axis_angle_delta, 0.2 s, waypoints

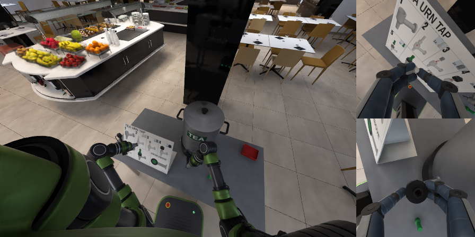R 410 2 177, 30 25 -92, 91 -35 20, 36, tips 0 -27 144, 12 27 146, -12 25 146. L 368 380 279, 43 8 -90, 49 -85 16, 0, tips 0 10 145, 12 -9 147, -12 -4 145. Base. Camera 106 17 991, 61 14 -78, 22 -98 0

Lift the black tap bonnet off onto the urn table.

right position: 0.2 0.0 0.7; rotation: -0.16 0.12 -0.98 3.9; gripper: 2.1; thumb: 0.0 2.6 -1.0; index: 0.0 -2.3 -0.8; middle: 0.0 -2.2 -0.7
left position: 0.0 0.0 0.0; rotation: -0.51 -0.85 -0.07 0.1; thumb: 0.0 -0.4 -0.1; index: 0.0 0.8 -0.3; middle: 0.0 0.0 0.0
base: 0.0 0.0 0.0
